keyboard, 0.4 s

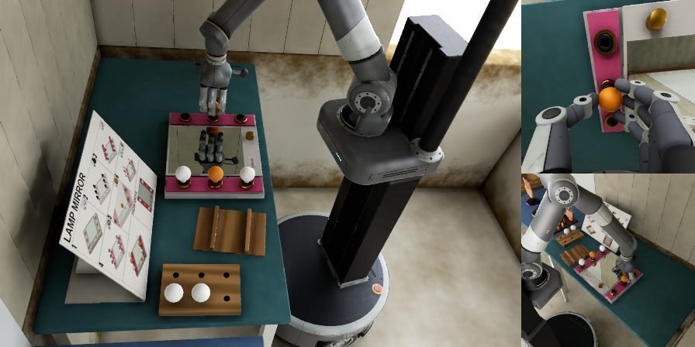R -50 987 1217, 0 100 0, -5 0 -100, 38, tips 0 -26 174, 30 19 175, 0 35 178, -30 20 175. Base. Camera 1923, 8 73 68, 99 -11 0

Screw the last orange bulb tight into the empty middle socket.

> d2 s1 e51 x14 thumb 0 -12 5 index 0 5 3 middle 0 7 3 ring 0 6 3
